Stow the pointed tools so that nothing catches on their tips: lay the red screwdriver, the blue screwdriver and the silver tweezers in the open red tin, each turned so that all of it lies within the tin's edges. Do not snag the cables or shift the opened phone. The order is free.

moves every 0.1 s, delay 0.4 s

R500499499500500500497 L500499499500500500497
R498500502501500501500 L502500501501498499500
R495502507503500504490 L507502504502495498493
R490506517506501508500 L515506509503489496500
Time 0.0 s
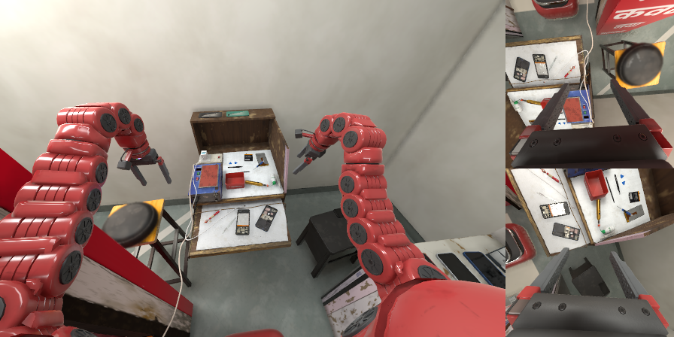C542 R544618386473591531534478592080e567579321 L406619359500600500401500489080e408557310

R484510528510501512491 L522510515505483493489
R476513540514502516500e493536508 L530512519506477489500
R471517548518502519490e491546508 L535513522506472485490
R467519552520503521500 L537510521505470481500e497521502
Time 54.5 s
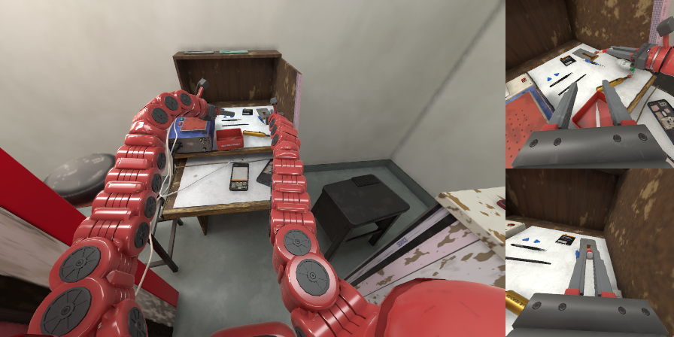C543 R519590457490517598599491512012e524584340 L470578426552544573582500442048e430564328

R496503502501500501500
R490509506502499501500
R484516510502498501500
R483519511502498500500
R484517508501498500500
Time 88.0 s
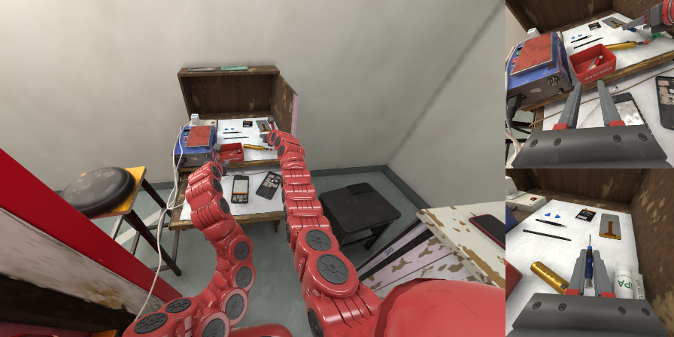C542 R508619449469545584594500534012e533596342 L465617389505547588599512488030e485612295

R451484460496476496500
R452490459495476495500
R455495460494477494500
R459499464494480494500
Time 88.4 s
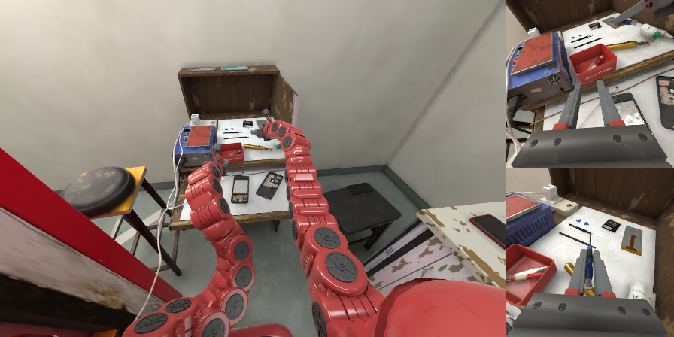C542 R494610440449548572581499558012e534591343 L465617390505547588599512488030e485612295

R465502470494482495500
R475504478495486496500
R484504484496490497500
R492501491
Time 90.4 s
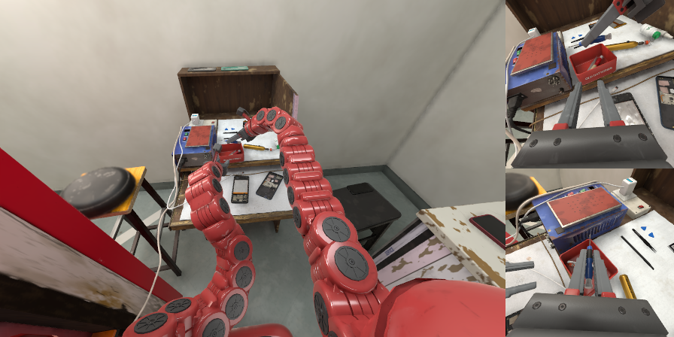C542 R468610418431562538548500588012e529577345 L465617390505547588599512488030e485612295

R500521499
R500517499
R500511499
R500506498500500500509
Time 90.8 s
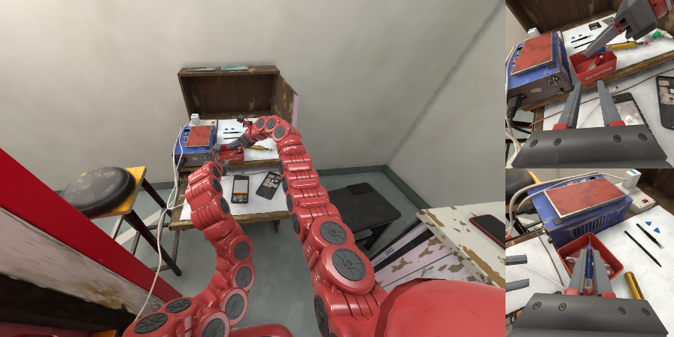C542 R468619418431562538548500588012e529586344 L465617389505547588599512488030e485612295

hold
hold
hold
R499499499
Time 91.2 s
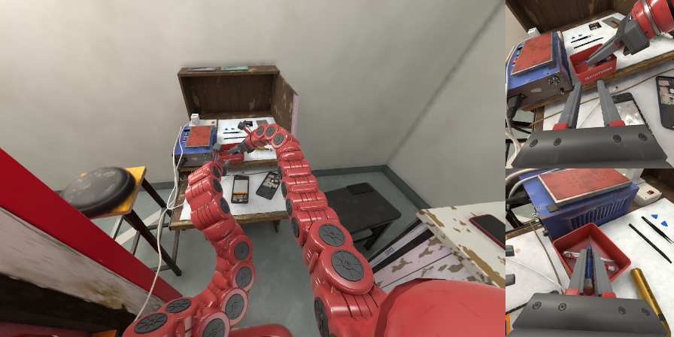C542 R469625418431562538548500588012e529590344 L465617389505547588599512488030e485612295

hold
hold
hold
R500497499
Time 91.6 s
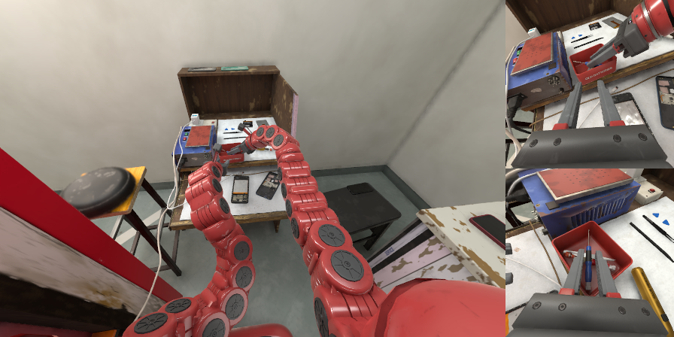C542 R469626418431562538548500588021e529590344 L465617390505547588599512488030e485612295

R500494499
R500490499
R501483498
R501476498501500500505 L501499500
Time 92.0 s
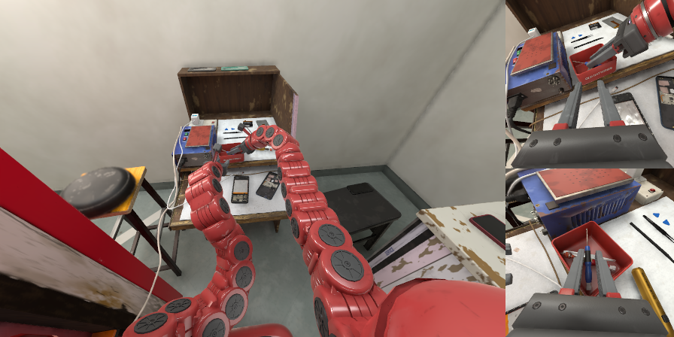C542 R468626418431562538548500588021e529590344 L465617390505547588599512488030e485612295

R505470499501501500500 L504500502
R510468500500502500515 L509503504500501501500
R518470500499503500500 L517507509
R525473499499504500512 L525511513500502501500
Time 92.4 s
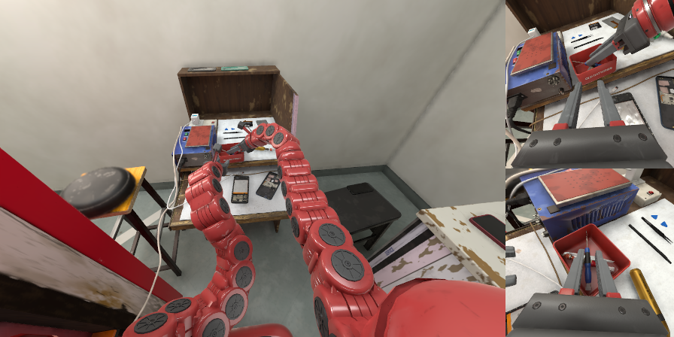C542 R469622417431562538548500588021e529587344 L465617390505547588599512488030e485612295

R530475500500504500500 L528513515501502501500
R532477500500505500508 L527514515501502501500
R531480500500505500500 L521517513
R528482501500504501504 L513517511501501500500
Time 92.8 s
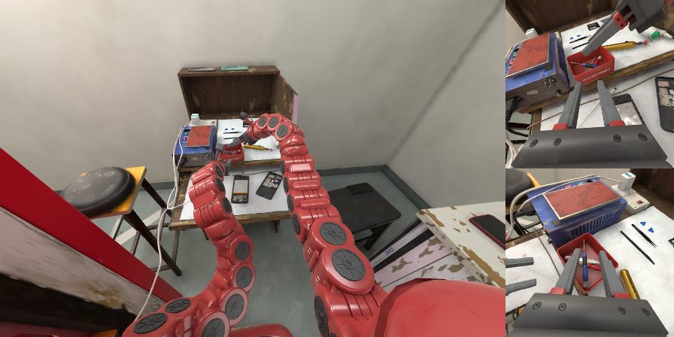C542 R473611418432562540551500586043e532582344 L469619392505548588598513487030e486613296

R520487500500503500500 L507516507
R514491500 L501512503
R507495499500501500500 L500506501
R503496499
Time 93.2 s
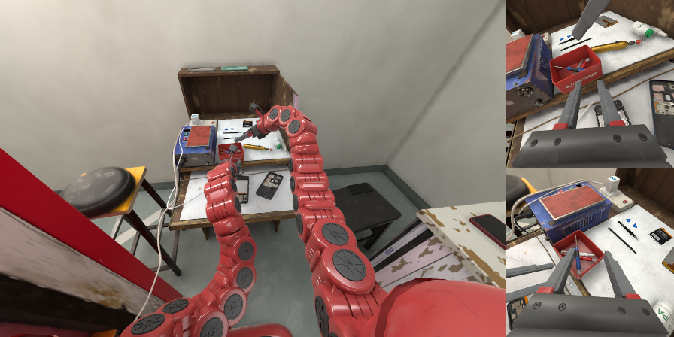C542 R485603418435561545556499583060e538581343 L478624398506547588598514485030e487616296

L500500499
hold
hold
hold
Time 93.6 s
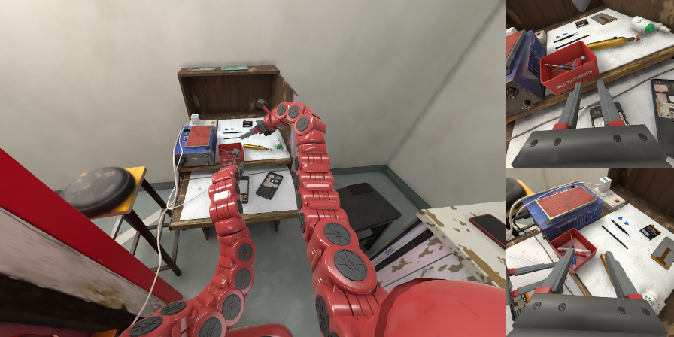C542 R490601419436561546558500582060e541580343 L479628400507547588598514485030e486619296

hold
hold
L500499499
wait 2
L499499501
L498499504
L497499509
L496499512
L495498515
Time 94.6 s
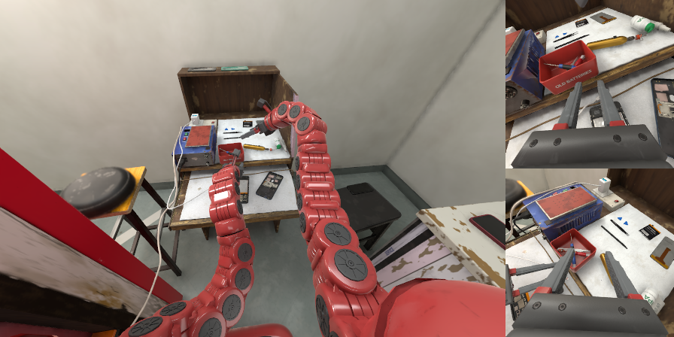C542 R490600419436561546558500582060e541580343 L479629400507547588598514485030e486619296

L494497517500500500500
L494497518
L494498518
L494498518
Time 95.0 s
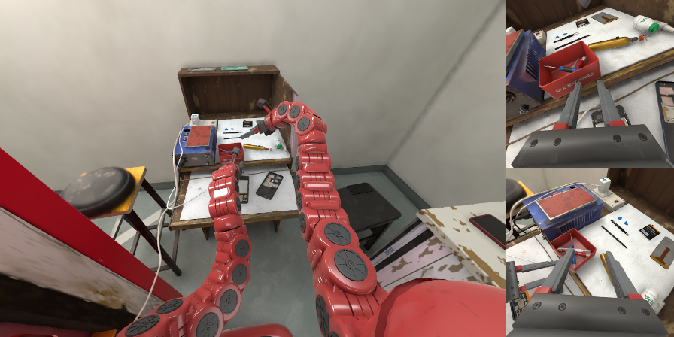C542 R490600419436561546558500582060e541580343 L478629404507547588598514485030e483618300

L495499518
L494497518
L494498517
L495498516
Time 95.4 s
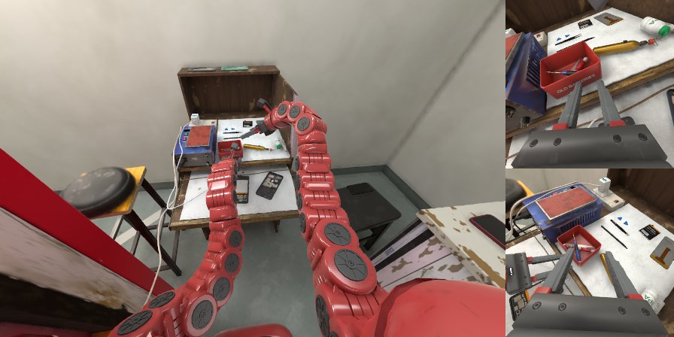C542 R490600418436561546558500582060e541580343 L476629411506548588598514485030e477617306

L495498514
L497497508
L497495499500500500503
L501491487
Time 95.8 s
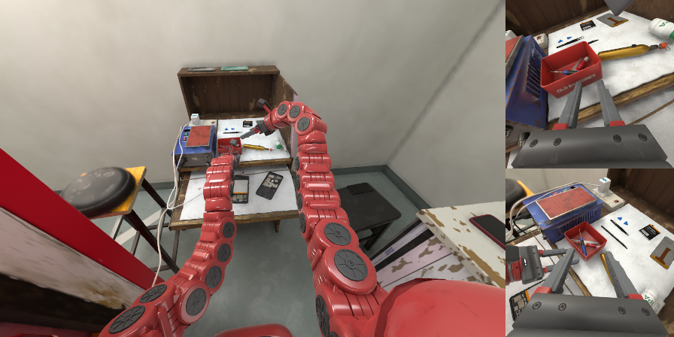C542 R490600418436561546558500582060e541580343 L474629418506547588598514485030e471615311

L502486478501500500514
L501478473
R500499499 L499470471500500500511
L497464471
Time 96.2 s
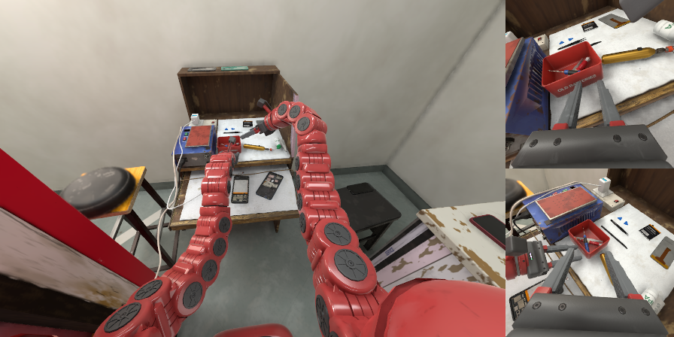C543 R490600418436561546558500582060e541580342 L473628419507547588598514485033e470614312

L497464472499500500505
L498470477
L499478484
L499487490
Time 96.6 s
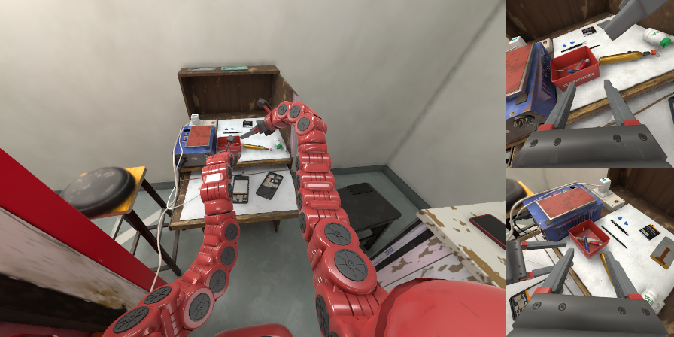C542 R490600419436561546558500582060e541580343 L473618409507547588598514485055e477612306

hold
hold
hold
hold
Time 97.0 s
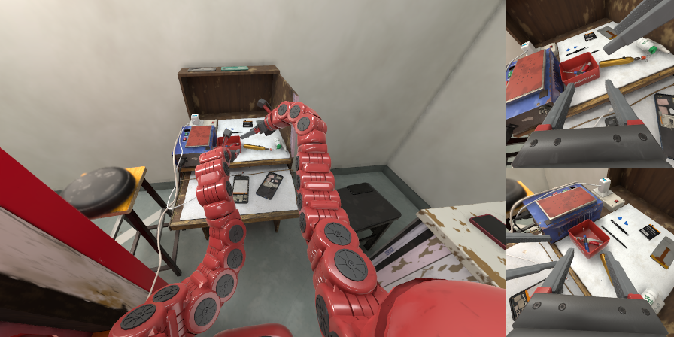C542 R490601419436561546558500582060e541580343 L472610402507547588598514485060e480607304

hold
hold
hold
hold
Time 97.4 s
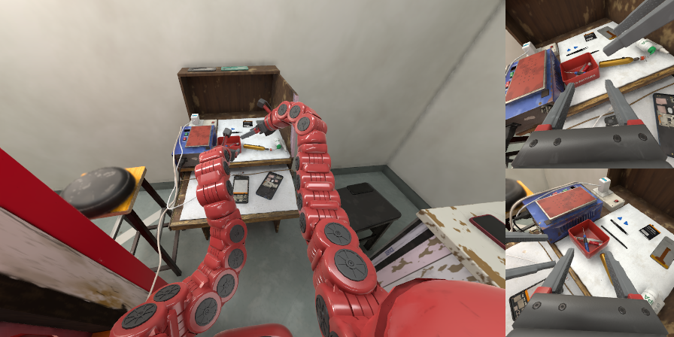C542 R490601419436561546558500582060e541580343 L473610402507547588598514485060e481607304

hold
hold
hold
hold
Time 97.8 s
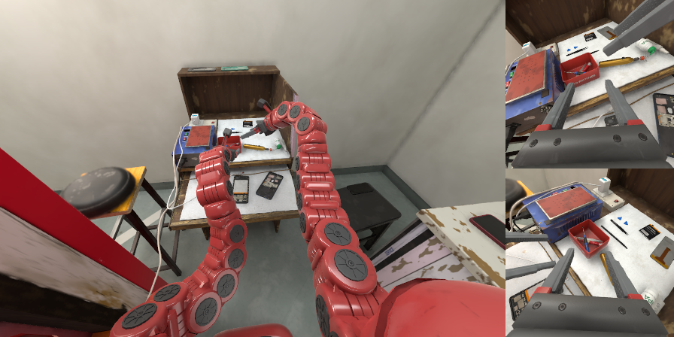C542 R490601419436561546558500582060e541580343 L473610402507547588598514485060e481607304

hold
hold
hold
hold
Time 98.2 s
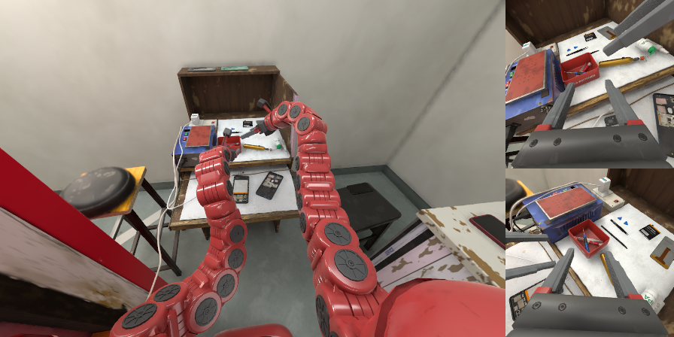C542 R490601419436561546558500582060e541580343 L473610402507547588598514485060e481607304

done
